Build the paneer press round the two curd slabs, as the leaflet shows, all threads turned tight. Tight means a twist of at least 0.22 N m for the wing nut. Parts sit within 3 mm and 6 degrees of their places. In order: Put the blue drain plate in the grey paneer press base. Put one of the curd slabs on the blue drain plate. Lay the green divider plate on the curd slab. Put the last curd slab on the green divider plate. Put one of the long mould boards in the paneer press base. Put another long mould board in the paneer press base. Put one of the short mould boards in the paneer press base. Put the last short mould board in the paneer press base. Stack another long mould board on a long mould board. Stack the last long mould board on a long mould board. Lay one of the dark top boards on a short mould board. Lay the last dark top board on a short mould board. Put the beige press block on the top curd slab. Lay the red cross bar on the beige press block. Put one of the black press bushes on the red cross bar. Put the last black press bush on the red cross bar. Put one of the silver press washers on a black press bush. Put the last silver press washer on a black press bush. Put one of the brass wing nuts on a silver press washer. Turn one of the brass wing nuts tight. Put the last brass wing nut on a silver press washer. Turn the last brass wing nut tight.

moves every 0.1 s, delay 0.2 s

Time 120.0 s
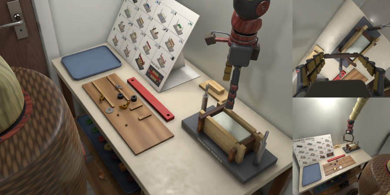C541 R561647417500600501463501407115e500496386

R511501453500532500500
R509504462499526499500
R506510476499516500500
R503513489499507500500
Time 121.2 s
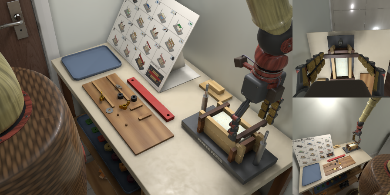C541 R567652392500600501416501445115e505499374

R499498500
hold
hold
R499503500
R499507500
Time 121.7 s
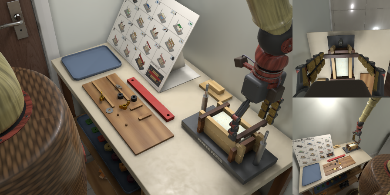C541 R567652392500600501416501445115e505499374

R499510500
R500510500
R499510500
R498509500
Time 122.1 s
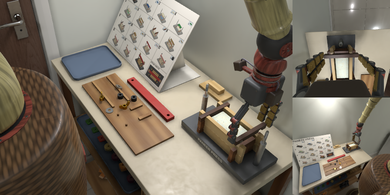C541 R567656392500600501416500445115e507502375

R499507500
R499507499
R499506499
R499505499
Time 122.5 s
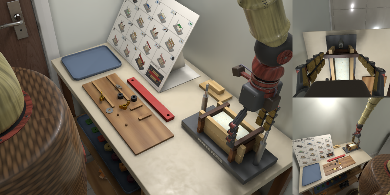C541 R567660392500600501416500445115e508505375

hold
hold
R498500499500500500510
R498499499500500500509
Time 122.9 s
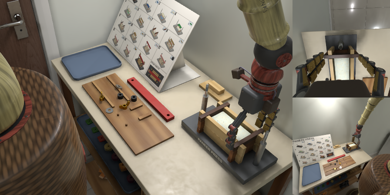C541 R567661392500600500416500445115e509506375

hold
hold
hold
hold
hold
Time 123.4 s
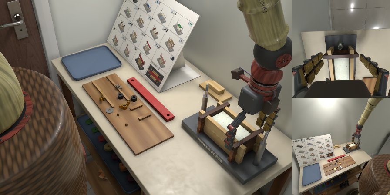C541 R567662392500600500416500445124e508506375

hold
R499487501500499500460
R498477505500497500460
R497476516499490499460
R494485528498482499460
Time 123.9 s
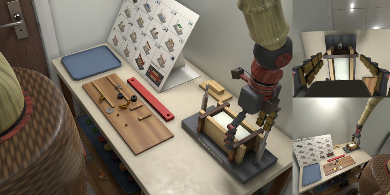C541 R567657393500600501417500444115e507502375

R494492542498474498464
R493495551498468498500
R491497555498465498500
R491496556499464497500
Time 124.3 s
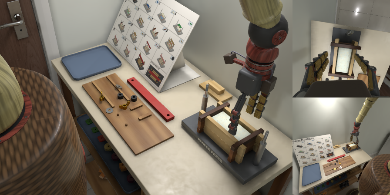C541 R565653409503600498441500419079e503501385

R491496555500464497500
R491495554500465497500
R491496554500465497500
R492497555501465497500
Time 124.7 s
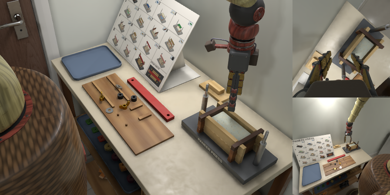C541 R562653429507600498483500402071e498502398

R493498554502465497500
R493501551502467497500
R495511541502474498500
R498520530502481498500
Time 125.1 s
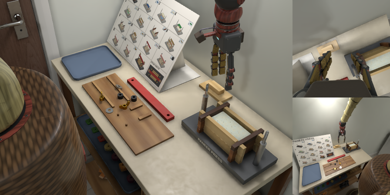C541 R559653455511599504538499407071e494506408

R500524516501490499500
R502519506501496500500
R501510500
hold
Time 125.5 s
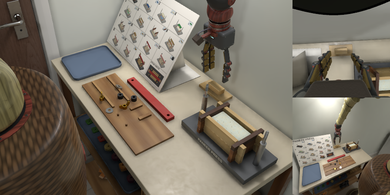C541 R559661464512599506554499416071e496514414

hold
hold
hold
hold
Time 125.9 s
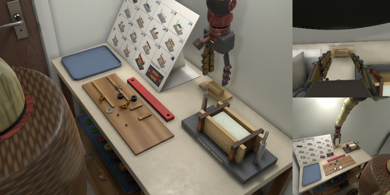C541 R559662464511599507554500416071e496515414

R501498498
hold
hold
R499498498
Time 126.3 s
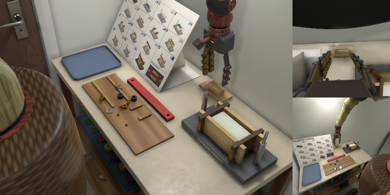C541 R560663464511599507554500416071e496515414

hold
hold
R500507499
R501516500
R501519500
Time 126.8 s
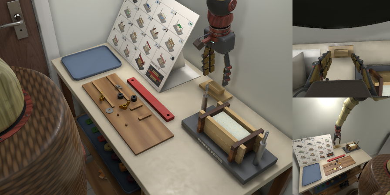C541 R560663464511599507554500416071e497516414

R502513500501500499500
R501510500
R500510499
R500508499
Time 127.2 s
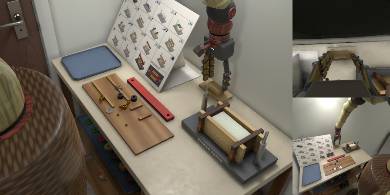C541 R561670465512599507554500416071e498522415

R500504499
hold
hold
R500497499500500500481
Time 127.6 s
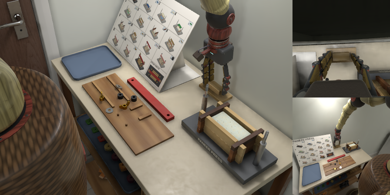C541 R561674465512599508554500416071e499524416

R500498499
hold
hold
hold
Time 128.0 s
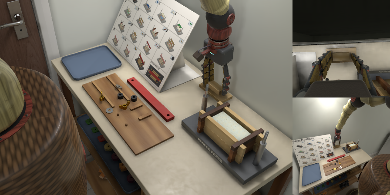C541 R561674465512599507554500416069e499525416

hold
hold
hold
hold
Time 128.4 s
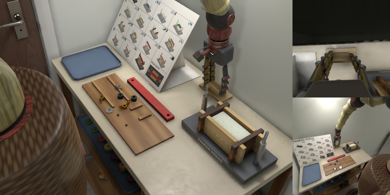C541 R561674465512599507554500416059e499524416

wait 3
R499497498
hold
R499497499
hold
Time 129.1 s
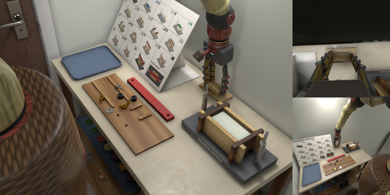C541 R561673465512599507554500416059e499524415

R499498499
R499496498
R498485498
R498471497
R497457493
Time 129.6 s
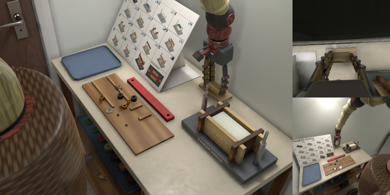C541 R560672465512599508554500416059e498523415

R497450487
R497448480
R497450473
R498455465
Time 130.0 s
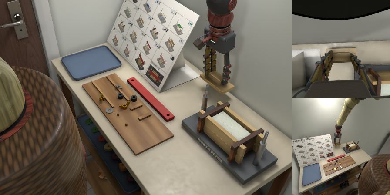C541 R559656461512599508554500416059e494507410

R498461459
R498469453
R498475449
R499481446
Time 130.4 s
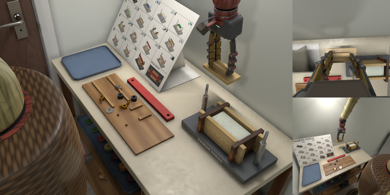C541 R558637445512599508554500416059e490491398

R499484445
R499487444
R499490446
R500501451
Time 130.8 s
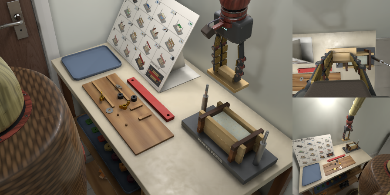C541 R558631423512599508554500416059e487483386

R500513458
R501527470
R503533483
R501530493
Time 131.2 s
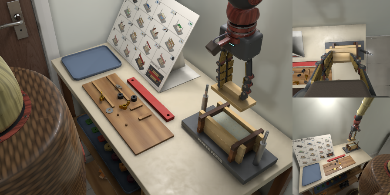C541 R558634407512599508554501416059e490483378

R501520498
R499509499
hold
hold
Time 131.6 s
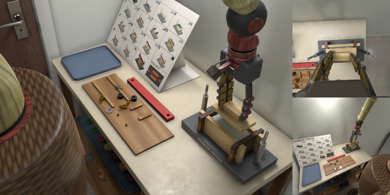C541 R559646404512599507554500416059e495490379

hold
hold
hold
hold
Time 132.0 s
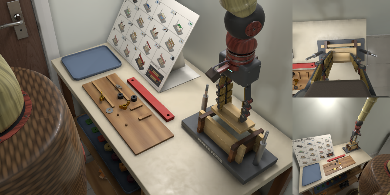C541 R558646404512599508554500416059e495490379

R500499500
hold
hold
hold
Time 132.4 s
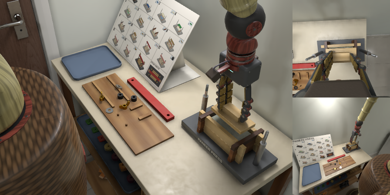C541 R559646404512599507554500416059e495490379

hold
R499502499
R499506499500499500500
R499510499
R499510499
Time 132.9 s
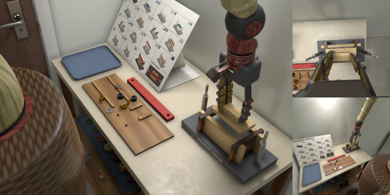C541 R559648404512599507554500416059e496491379

R498510499
R499508499
R499505499
R499503499
